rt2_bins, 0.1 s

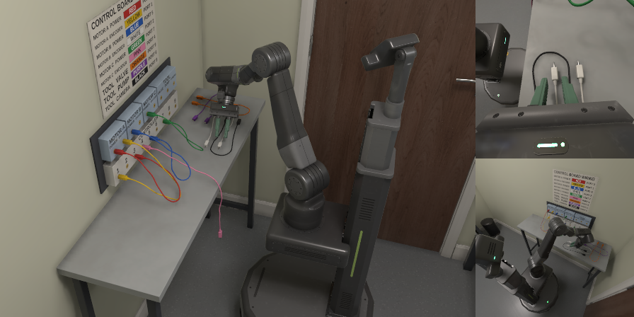R 439 -195 39, -7 64 -76, 99 10 0, 25. Base. Camera -84 1382 1177, 22 -77 -60, -96 -29 1

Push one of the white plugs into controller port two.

0 127 133 122 128 128 128 197 128 128 128
